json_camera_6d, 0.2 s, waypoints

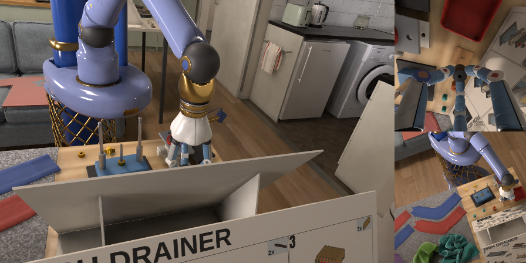R -26 86 632, -13 85 51, 20 53 -83, 20, tips 0 -19 146, 16 9 146, -15 9 146. Base. Camera 1285, 12 -85 -52
{"arm": {"position": [-0.026, 0.086, 0.632], "rotation": [0.973, 0.004, 0.232, 0.195, 0.529, -0.826], "gripper": 0.020, "thumb": [0.000, -0.019, 0.146], "index": [0.016, 0.009, 0.146], "middle": [-0.015, 0.009, 0.146]}, "base": [0.000, 0.000, 0.000]}

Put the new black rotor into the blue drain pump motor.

{"arm": {"position": [-0.043, 0.035, 0.610], "rotation": [0.963, -0.019, 0.268, 0.237, 0.529, -0.815], "gripper": 0.005, "thumb": [0.000, -0.012, 0.143], "index": [0.005, 0.003, 0.141], "middle": [-0.005, 0.002, 0.141]}, "base": [0.000, 0.000, 0.000]}
